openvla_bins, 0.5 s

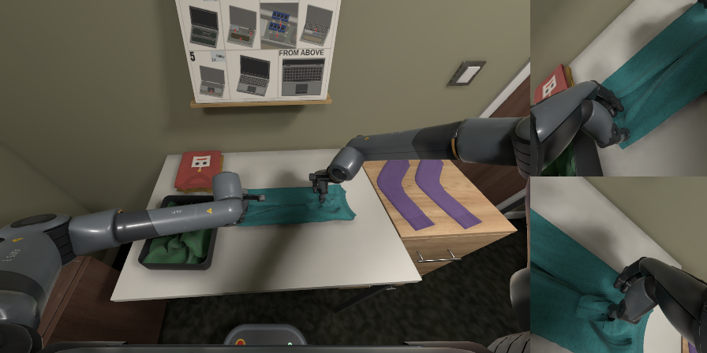R 205 67 744, 1 82 57, -4 -57 82, 33, tips 17 22 124, 26 71 125, 6 72 124, -15 71 121. L -80 129 704, 1 83 56, 1 56 -83, 34, tips 17 -22 123, 26 -72 125, 6 -72 124, -15 -71 121. Base. Head 0 49. Camera 641, 0 -66 -75

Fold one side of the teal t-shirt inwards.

128 121 133 158 127 129 85 128 128 128 128 128 128 128 127 128 128 128 128 128 121 133 157 128 128 85 128 128 128 128 128 128 128 129 128 128 128 128 128 128 128 128 128
